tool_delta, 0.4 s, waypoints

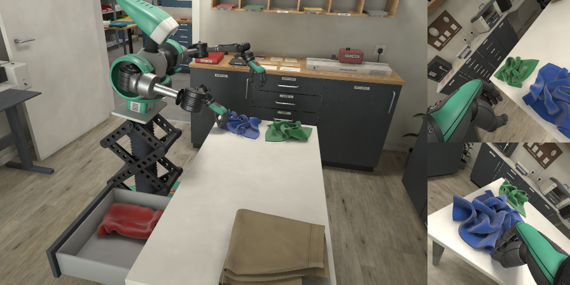R 55 722 1576, 3 100 -1, 98 -3 -19, 1, tips 15 36 125, 21 52 126, 4 53 126, -13 47 122, -27 49 109. L 250 539 1715, 0 100 0, -82 0 57, 30, tips 15 -24 125, 21 -69 125, 4 -69 125, -12 -70 122, -28 -72 109. Base. Camera 1520, 1 47 88, 100 -2 0

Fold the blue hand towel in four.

R499499500500500500499t504536483i498478490m501489494r500500500l500500500 L503506503500500499501t500501499i500500500m500501499r500500500l500500500 B500500500
